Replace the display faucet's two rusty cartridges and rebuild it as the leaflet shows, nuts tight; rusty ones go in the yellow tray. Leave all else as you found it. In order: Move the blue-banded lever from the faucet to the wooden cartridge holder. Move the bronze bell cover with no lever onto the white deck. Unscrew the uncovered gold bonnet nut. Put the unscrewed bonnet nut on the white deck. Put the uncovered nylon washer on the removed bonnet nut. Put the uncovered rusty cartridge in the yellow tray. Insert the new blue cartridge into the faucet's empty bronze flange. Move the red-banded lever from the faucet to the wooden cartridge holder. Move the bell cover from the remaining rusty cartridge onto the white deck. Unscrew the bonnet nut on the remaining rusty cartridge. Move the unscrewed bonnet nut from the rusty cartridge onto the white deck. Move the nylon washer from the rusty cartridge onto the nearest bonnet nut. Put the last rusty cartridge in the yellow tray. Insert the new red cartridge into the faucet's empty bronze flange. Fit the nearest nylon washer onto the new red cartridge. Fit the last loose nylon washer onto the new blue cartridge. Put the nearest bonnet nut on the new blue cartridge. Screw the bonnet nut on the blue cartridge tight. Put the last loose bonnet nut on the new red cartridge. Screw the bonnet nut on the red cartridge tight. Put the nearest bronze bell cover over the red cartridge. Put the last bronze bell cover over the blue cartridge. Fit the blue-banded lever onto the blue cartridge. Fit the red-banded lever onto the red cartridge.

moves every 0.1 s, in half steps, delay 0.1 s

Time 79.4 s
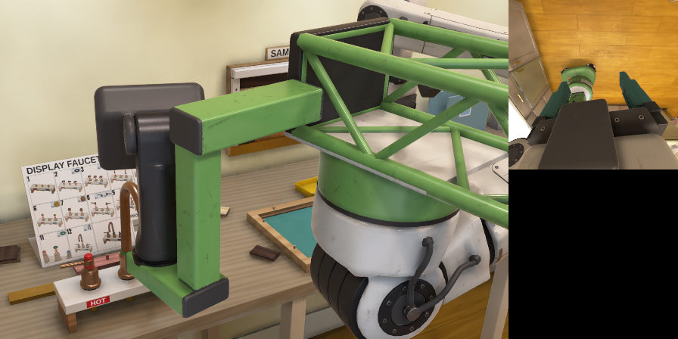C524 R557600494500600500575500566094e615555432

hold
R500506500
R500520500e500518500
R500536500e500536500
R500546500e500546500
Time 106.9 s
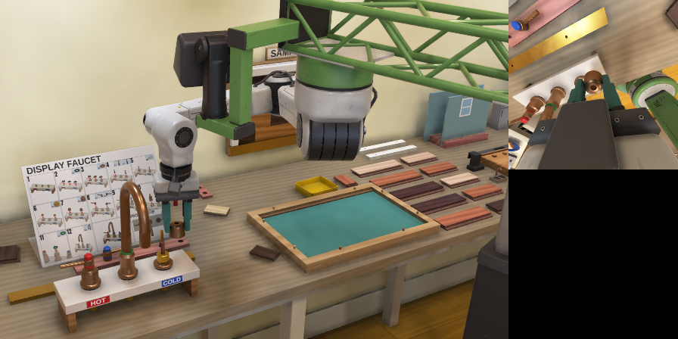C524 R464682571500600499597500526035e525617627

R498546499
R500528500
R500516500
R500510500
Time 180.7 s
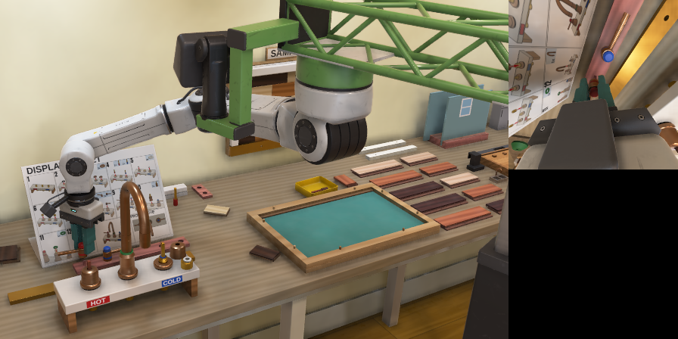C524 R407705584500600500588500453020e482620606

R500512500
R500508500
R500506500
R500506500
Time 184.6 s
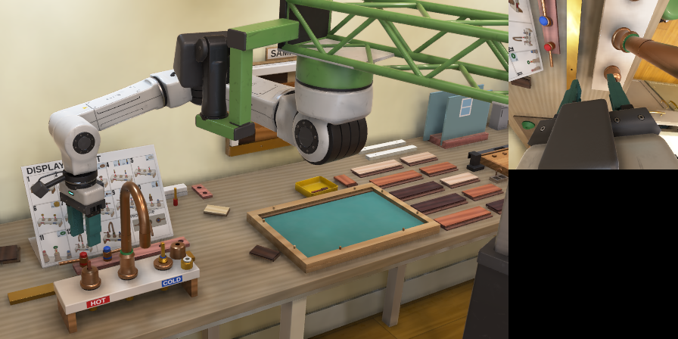C524 R418678549500600500574500433051e478603604

R516544457
R505552485
R501552498
R500544500
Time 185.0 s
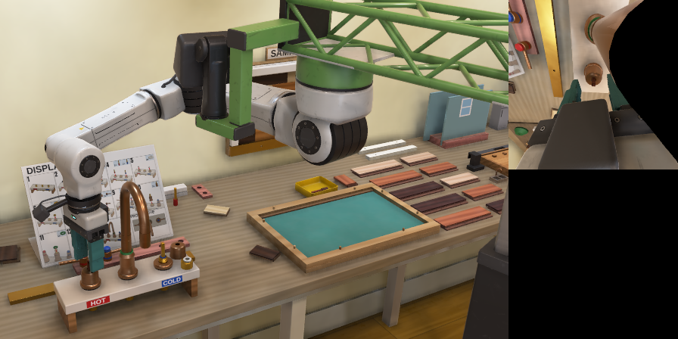C524 R422686539500600500570500429051e473607600

R500524500
R500508500
hold
R500500500499500502460
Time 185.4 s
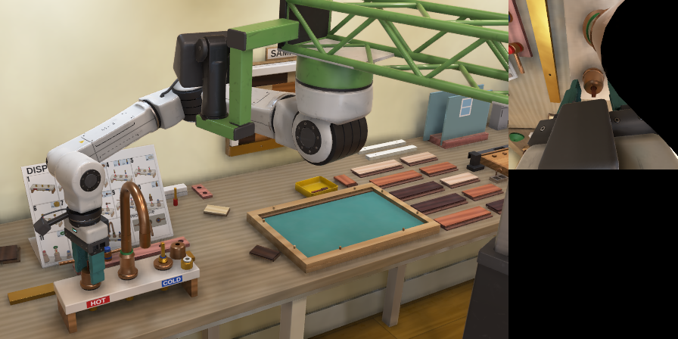C524 R421692539500600500571500429051e473611599

R500498500500500500460
R500498500500500500460
hold
hold
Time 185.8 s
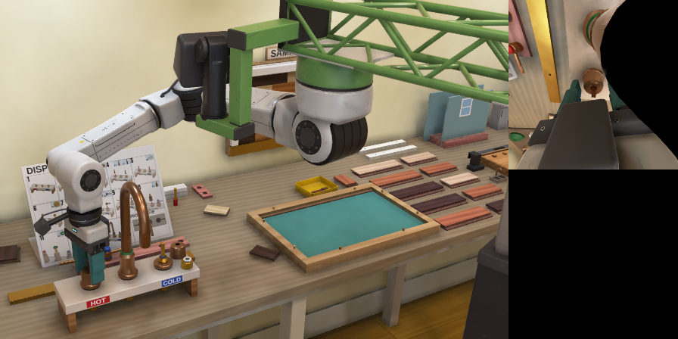C524 R421692539500600500571500429051e473611599

R500500500500500500460
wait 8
R502502501
hold
hold
R500492500
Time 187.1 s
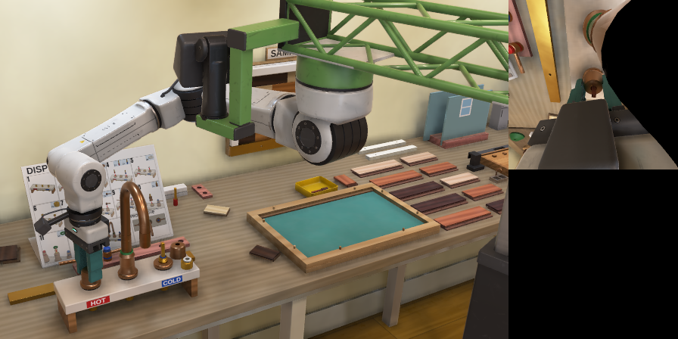C524 R421692539500600500571500429035e473611599

R500480500
R500462500
R502452501
R502446501
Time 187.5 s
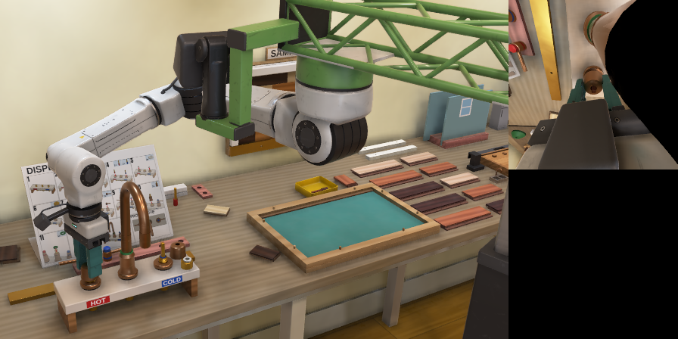C524 R421689539500600500571500429035e473608600

R496446500
R474456499
R452472500
R439500498
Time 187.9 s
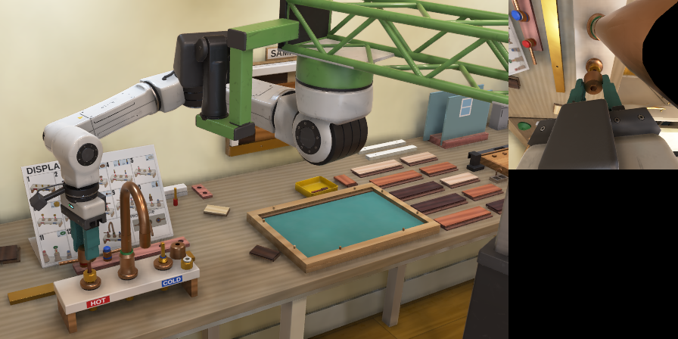C524 R419678539500600500571500429035e473603600

R438528500
R461556500
R485572500
R498564499
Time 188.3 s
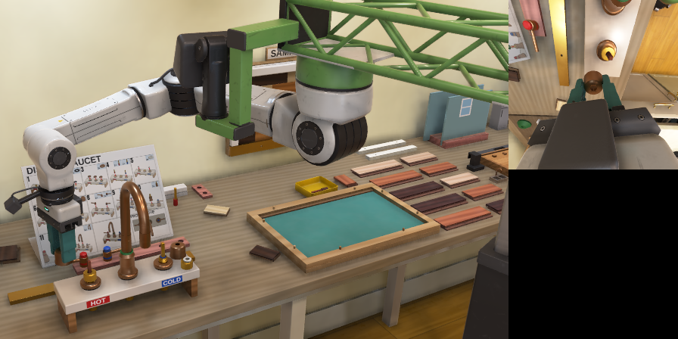C524 R408682539501600500571499429035e468607593

R502548501
R502528501
R500518500
R500512500
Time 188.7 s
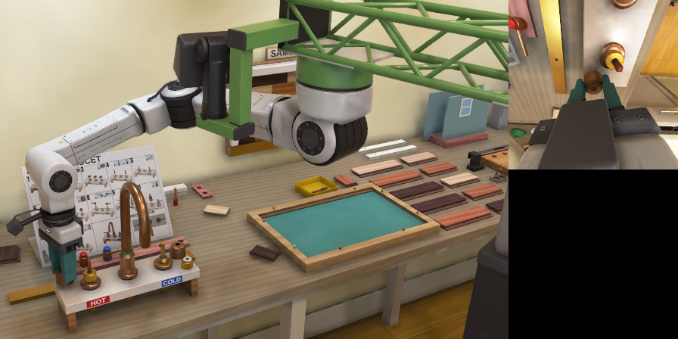C524 R408693539500600500571500429035e467613592

R500510500
hold
hold
R500500500500500500510
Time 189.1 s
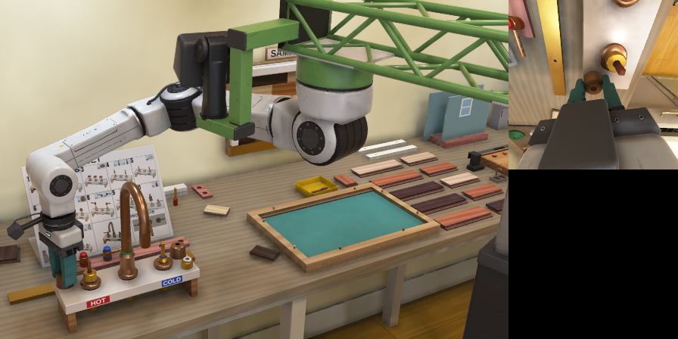C524 R408695539500600500571500429035e467614592

hold
hold
hold
hold
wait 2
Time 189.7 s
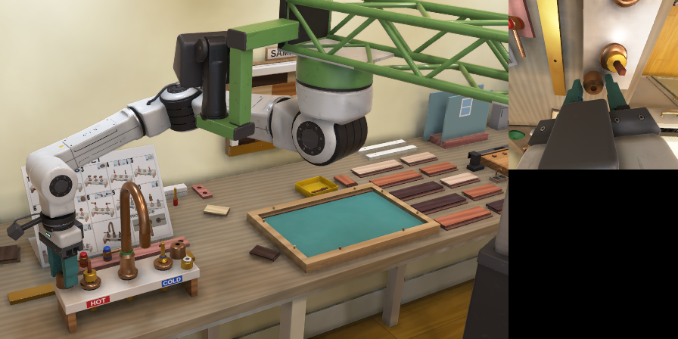C524 R408695539500600500571500429045e467614592

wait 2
R500492500
R500484500
R500474500
R502468501500504500500
R502466501500516500500
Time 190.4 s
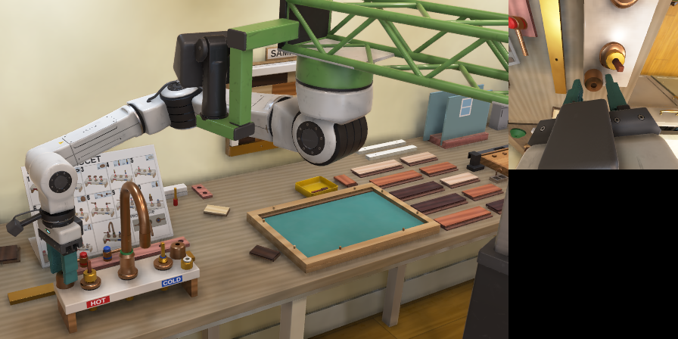C524 R408692539500600500571500429045e467612592

R500466500500528500500
R501468498500534500500
R501468498500536500500
R504470500500536500500
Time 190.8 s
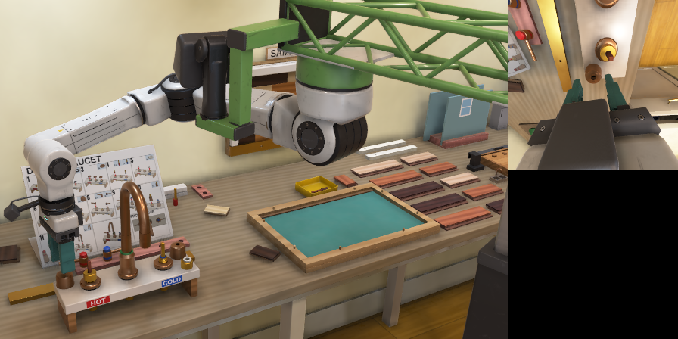C524 R408685539500600500557500418045e468608593

R508474502500534500500
R513480500500534500500
R518486499500536500500
R524492500498536499500
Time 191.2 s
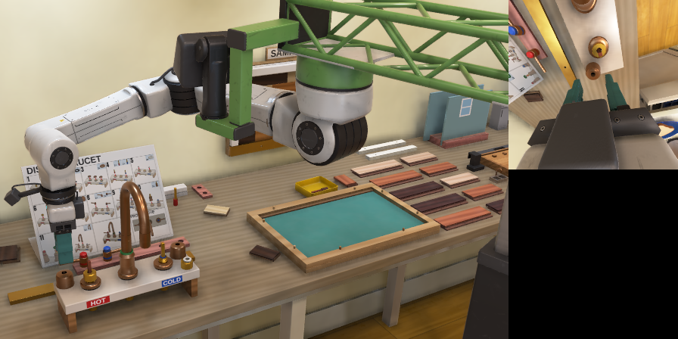C524 R409680539500600500535500406045e469605594

R528496502498536499500
R529498498500536500500
R531500499501534498500
R530502501501534498500
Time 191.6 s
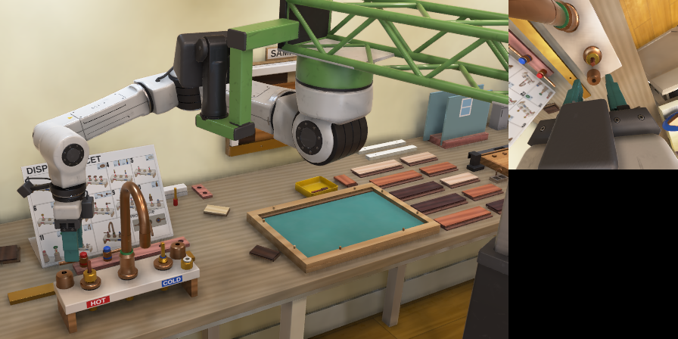C524 R415679539499600499508499400045e471603597

R529504500500536500500
R522508499500536500500
R515518500500532500494
R507536499500520500500
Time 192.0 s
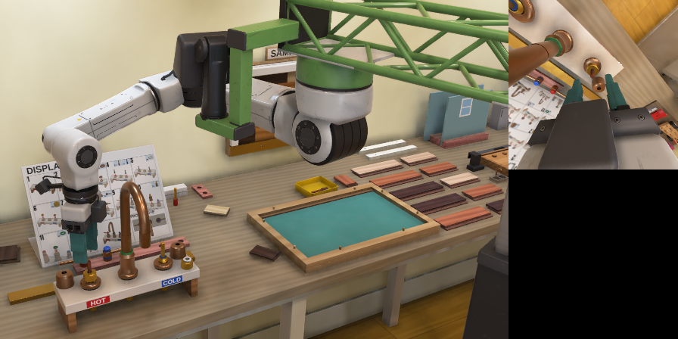C524 R421680539500600500483500402045e473603600

R503548499e497534497
R500550500e499540497
R500544500500500500500e499530497
R500526500
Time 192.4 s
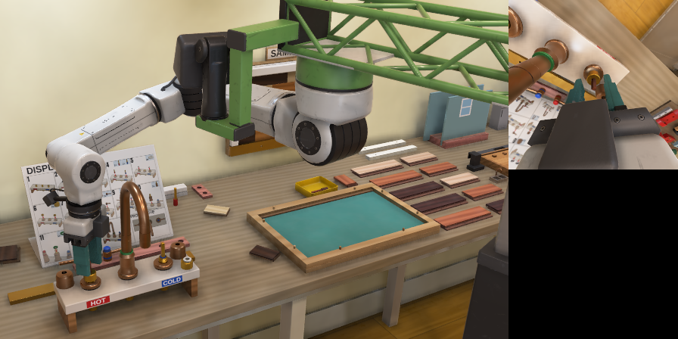C524 R421688539500600500474500403039e473609600

hold
hold
R500498500500500500462
R500500500
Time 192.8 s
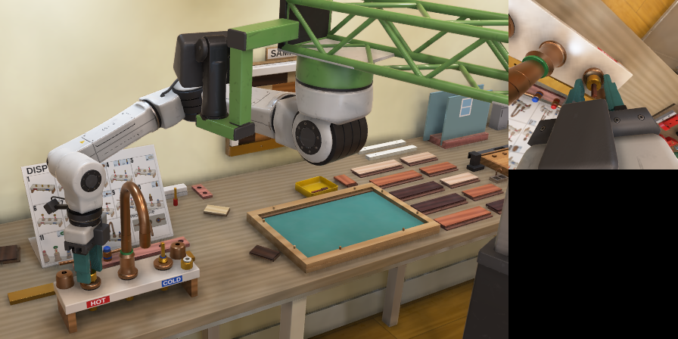C524 R421692539500600500474500404039e473610599

hold
hold
hold
hold
hold
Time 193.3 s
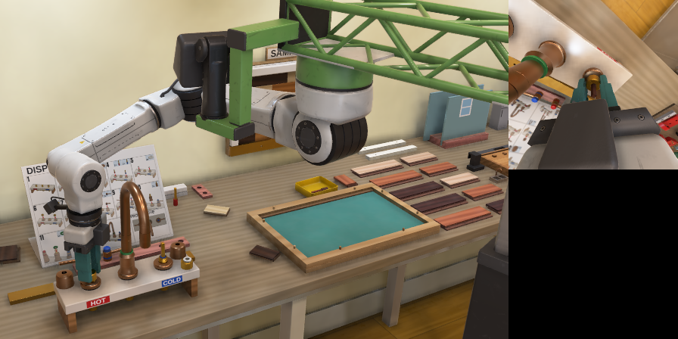C524 R421692539500600500474500404026e473611599

hold
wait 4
R502500501500458500500
R502500501500416500500
R502500501500396500500
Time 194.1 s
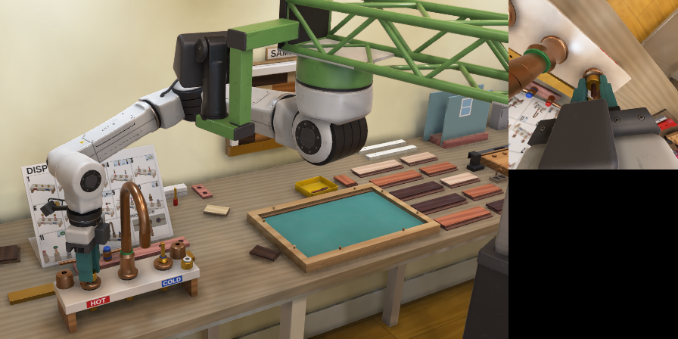C524 R421692539500600500493500400026e473610599

R502500501500394500500
R502500501500396500500
R502500501502396501500
R502500501502394501500
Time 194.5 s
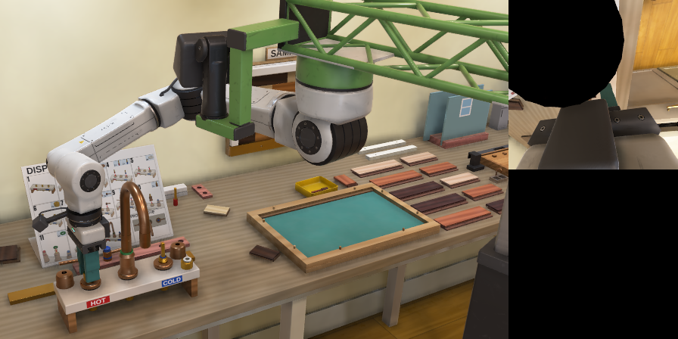C524 R421692539500600500563499422026e473610599

R501500503499394502500
R501500503499394502500
R501500503501396503500
R499500502501396503500
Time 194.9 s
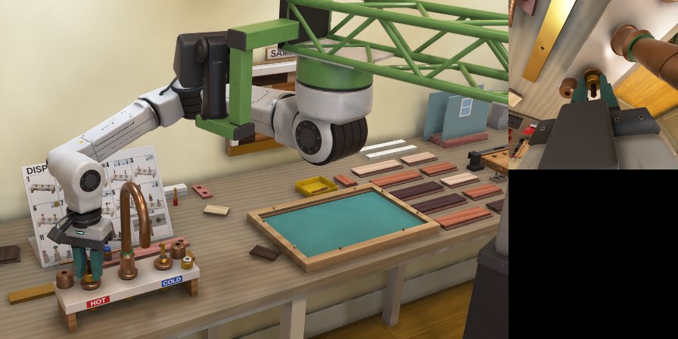C524 R421692539500600499599499487026e473609599

R499500502501394503500
R499500502501394503500
R499500502501396503500
R499500502501396503500
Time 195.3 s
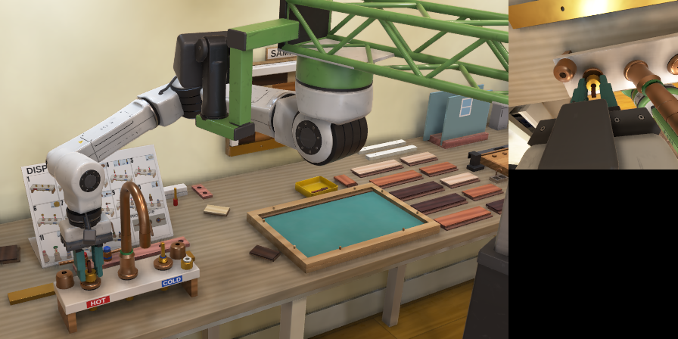C524 R422692539501600500581499559026e472608599

R499500502499394502500
R499500502499394502500
R499500502498402504510
R499500502498434504500
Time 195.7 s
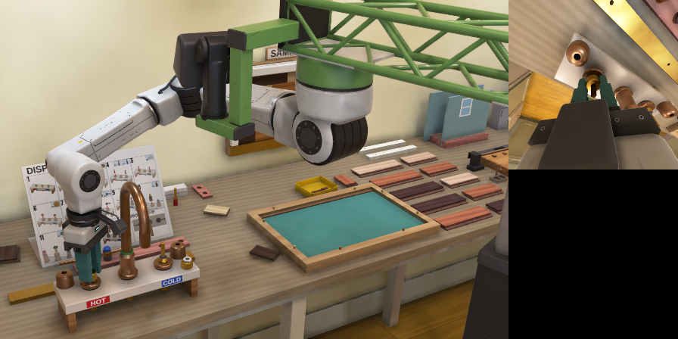C524 R422692539501600500519500598026e472608598

R497500501499478502500
R497500501499538502500
R497500501499584502500
R501500498498606499500
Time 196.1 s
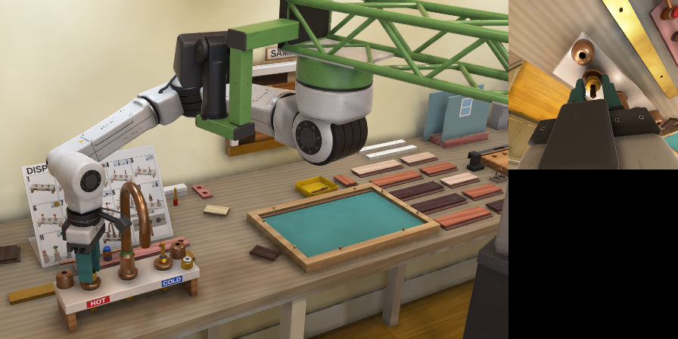C524 R421692539500600500520500598036e472607599

R501500498498612499500
R500500500500612500500
R500498500500612500500e505510504
R501498498500612500500
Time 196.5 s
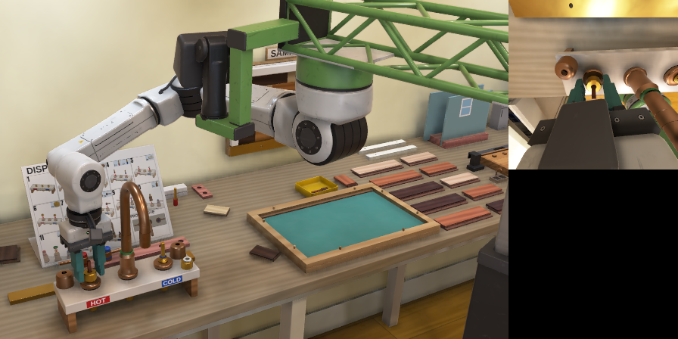C524 R421692539500600500584500554036e472608599

R501500498500612500500
R500500500500612500500
R502500501500612500500
R502500501500612500500
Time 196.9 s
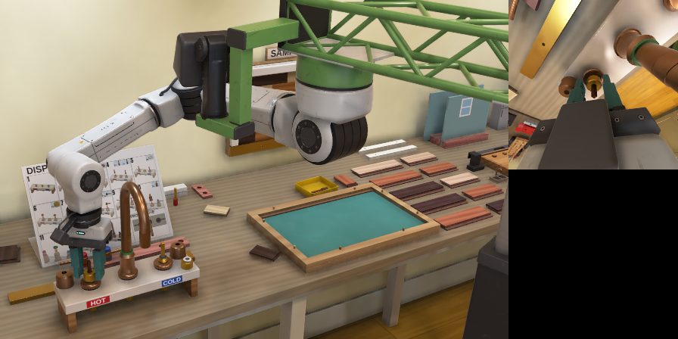C524 R421692539500600500597500475036e473609599

R500498500500612500500
R500498500500612500500
R500500500500612500500
R500500500500612500500
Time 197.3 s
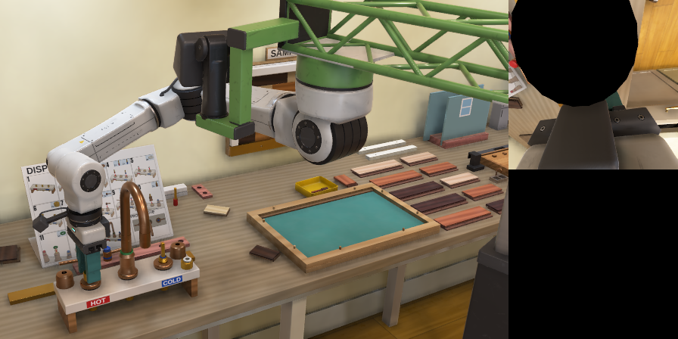C524 R421692539500600500549500413036e473610599

R500500500500612500500
R500500500500612500500
R500500500500612500500
R500498500500612500500
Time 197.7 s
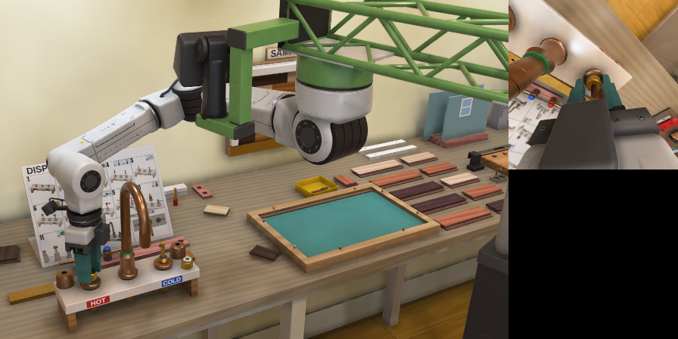C524 R421692539500600500470500405036e473611599

R500498500500612500500
R501498498500612500500
R501500498500612500500
R500500500500612500500
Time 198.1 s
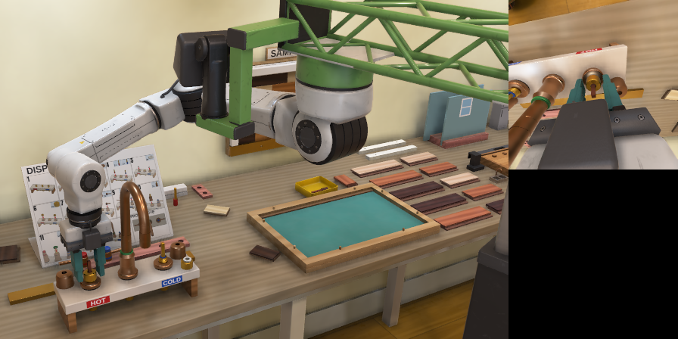C524 R421692539500600500410500457036e473611599

R502498501498606499464
R502498501500570500500
R500500500500522500500
R500500500500462500500
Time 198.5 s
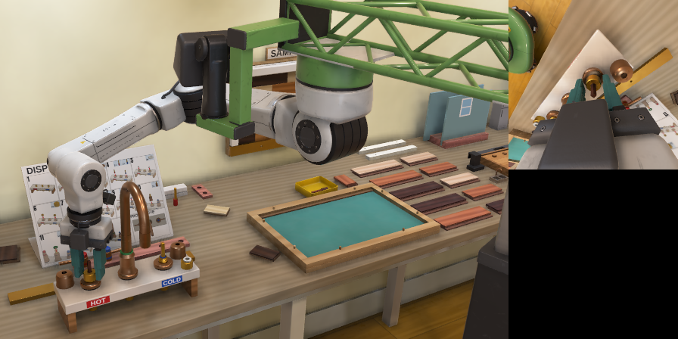C524 R421692539500600500401500516036e474612600

R500500500500416500500
R500500500500392500500
R500500500499388502500
R500500500501388503500
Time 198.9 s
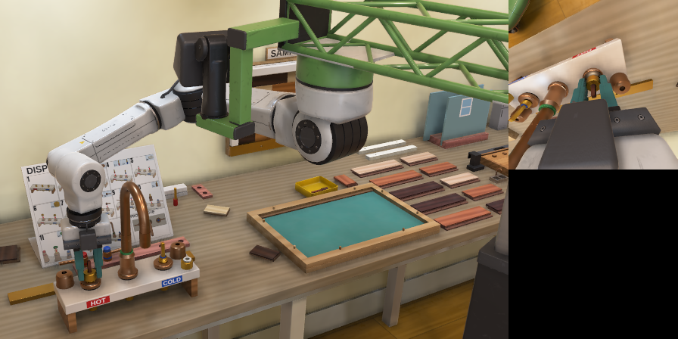C524 R421692539500600500410500457026e473611599

R500500500501388503500
R500500500499388502500
R500500500499388502500
R500500500499388502500
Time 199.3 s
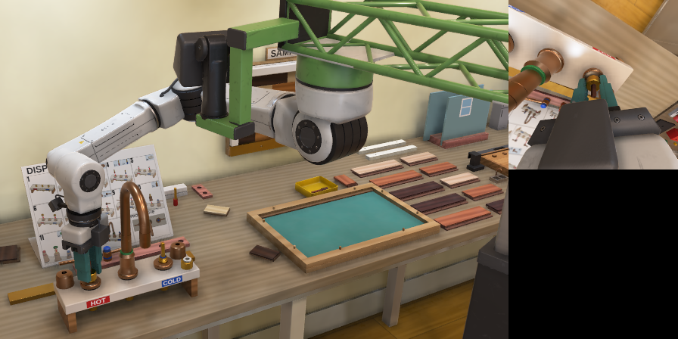C524 R421692539501600500469500405026e473610599

R500500500499388502500
R500500500499388502500
R500500500499388502500
R500500500499388502500
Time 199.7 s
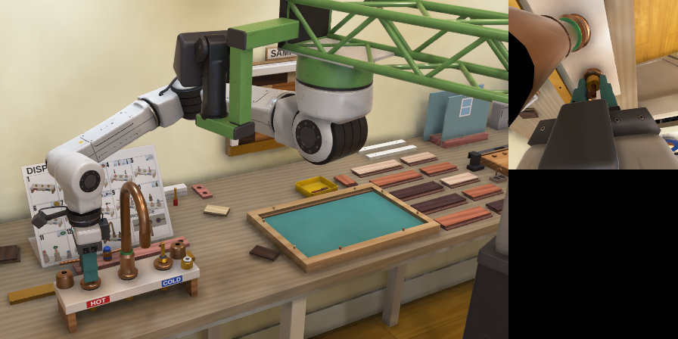C524 R421692539500600500548500412026e472609599

R500500500499386502500
R500500500499386502500
R500500500499388502500
R500500500499388502500
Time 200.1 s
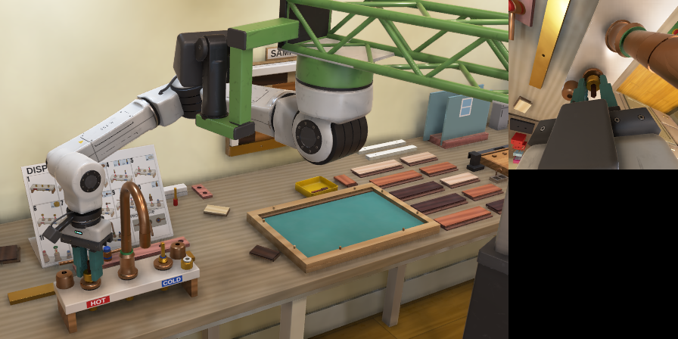C524 R421692539500600500594500465026e472608599

R499500502499388502500
R499500502500388500500
R499500502500388500500
R499500502500388500500
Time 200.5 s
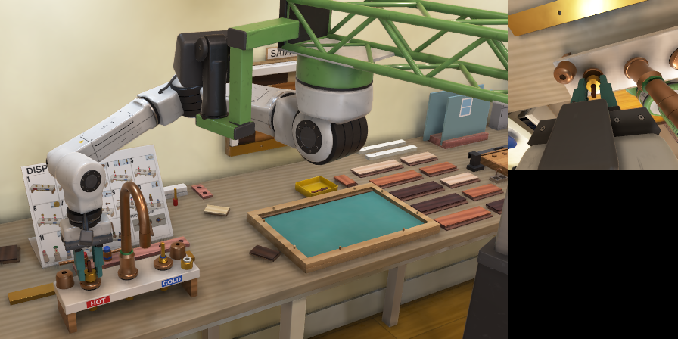C524 R421692539500600500585500553026e472608598

R499500502500388500500
R499500502500388500500
R499500502500396500510
R499500502500432500500
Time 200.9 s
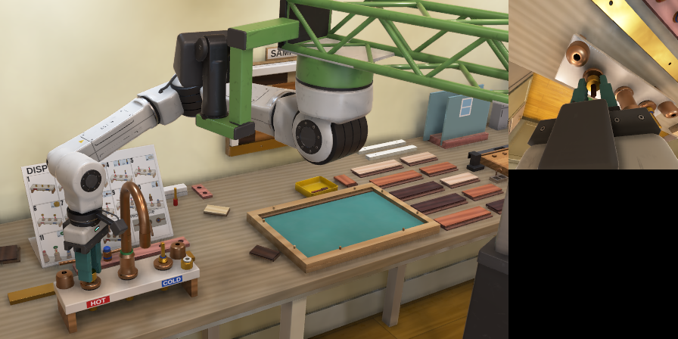C524 R422692539500600500520500598026e472607599

R499500502500470500500
R500500500
R501500498
hold
